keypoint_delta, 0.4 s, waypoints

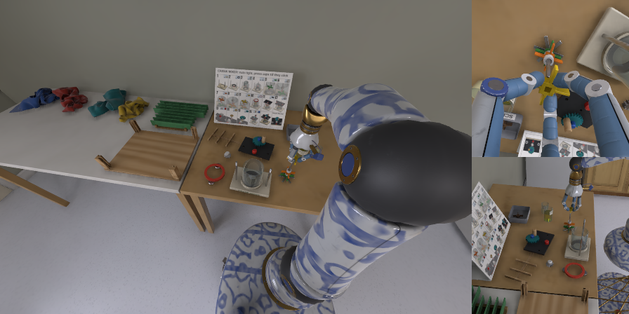R 232 478 387, 0 100 0, -94 0 35, 18, tips 0 -17 146, 10 6 146, -19 11 146. Base. Camera 624, 0 77 63, 100 0 0

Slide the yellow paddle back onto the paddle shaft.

R500523500485501506513501495t500505498i492500497m512493494 B500500500
